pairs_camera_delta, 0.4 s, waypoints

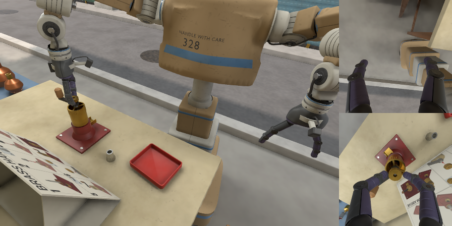R -339 -54 664, -7 79 61, 27 60 -75, 35, tips 0 -26 146, 0 25 147. L 365 103 580, -6 79 61, -94 -25 23, 126, tips 0 75 146, 0 -74 147. Base. Camera 1368, 6 -79 -61

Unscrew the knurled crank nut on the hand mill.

R: position x=+0 y=-1 z=+0 rotation rx=-3.8 ry=+43.5 rz=+33.3 grip=-1 thumb thumb_x=+0 thumb_y=+1 thumb_z=+0 index index_x=+0 index_y=+0 index_z=+0 | L: position x=+0 y=+0 z=+0 | base forward=+0 left=+0 turn_left=+0.0
